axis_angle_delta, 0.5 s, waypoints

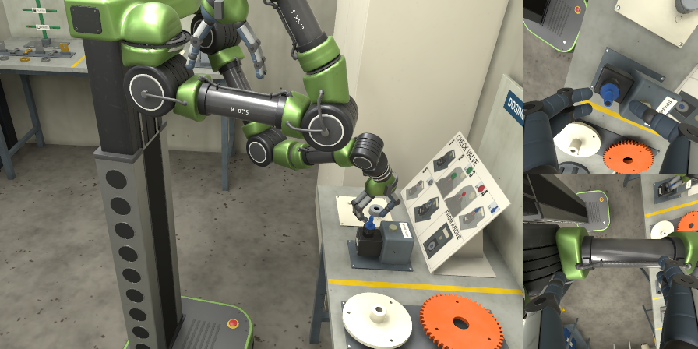R 237 -245 1489, 0 0 -100, 100 0 0, 126, tips 0 -74 146, 12 74 147, -12 74 147. L 605 -2 994, -5 -2 -100, 87 48 -6, 46, tips 0 32 133, 12 -31 135, -12 -31 134. Base. Camera 481 -1117 1802, -15 83 -53, 98 20 3

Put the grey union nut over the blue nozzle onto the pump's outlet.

right position: 0.0 0.0 0.0; thumb: 0.0 0.0 0.0
left position: 1.4 9.9 0.5; rotation: 0.08 -0.13 0.99 9.9; gripper: 5.7; thumb: 0.0 0.5 0.3; index: 0.0 -0.6 0.3; middle: 0.0 -0.6 0.3
base: 0.0 0.0 0.0
